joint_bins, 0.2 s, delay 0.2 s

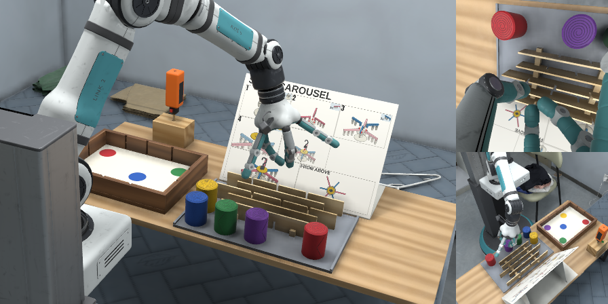R joints 26 23 99 -22 53 -52, 538 -311 523, -3 -32 -95, 77 60 -22, 15, tips 0 -18 145, 112 -36 130, 9 12 145, -9 12 145, -112 -37 130. Torso joints 600. Camera -841 -644 1257, 84 29 -46, 35 -93 6

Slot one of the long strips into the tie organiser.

129 136 122 145 115 150 15 128 119 134 134 126 122 134 137 133 122 137 133 122 126 122 128
